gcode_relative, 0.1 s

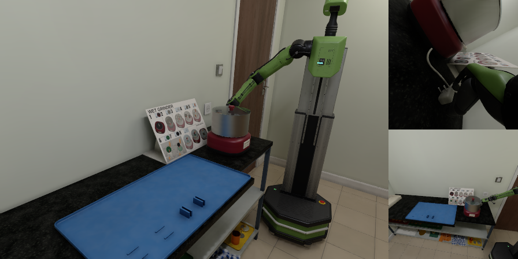R 360 -588 42, 20 -41 -89, 98 4 20, 37, tips 15 11 124, 15 82 125, 7 43 74, -10 40 66. Base. Camera 1826 -1 569, -84 -44 -33, -47 88 3

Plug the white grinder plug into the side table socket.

G91 G1 X0.6 Y-0.6 Z-2.0 A0.0 B0.0 C0.0 S36.9
